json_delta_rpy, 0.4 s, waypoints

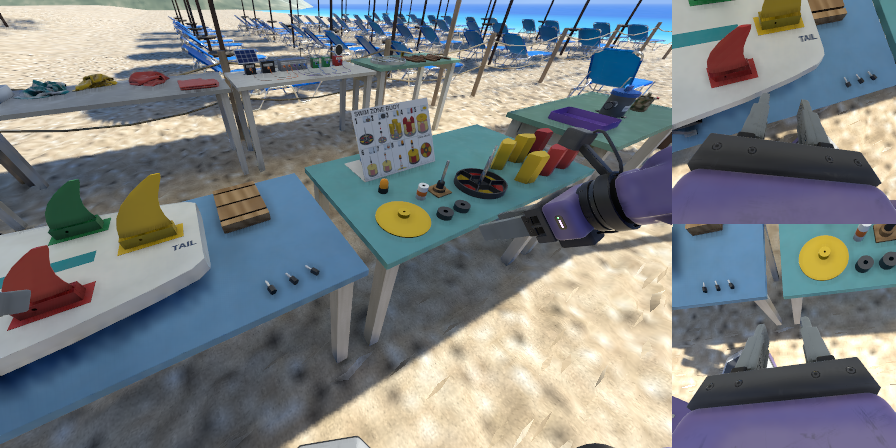R 399 -326 296, 58 27 -77, 42 -91 0, 45. L 349 409 289, 64 -5 -77, -8 -100 0, 40. Base. Head -7 42. Camera 130 -11 578, 73 -9 -67, -12 -99 0

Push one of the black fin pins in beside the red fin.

{"right": {"position": {"x": 2.7, "y": 2.1, "z": -0.9}, "rotation": {"roll": -0.1, "pitch": 0.2, "yaw": 0.0}}, "left": {"position": {"x": 0.4, "y": 1.4, "z": -1.2}, "rotation": {"roll": -0.1, "pitch": 0.1, "yaw": 0.0}}, "base": {"forward": -6.5, "left": 0.0, "turn_left": -0.8}}
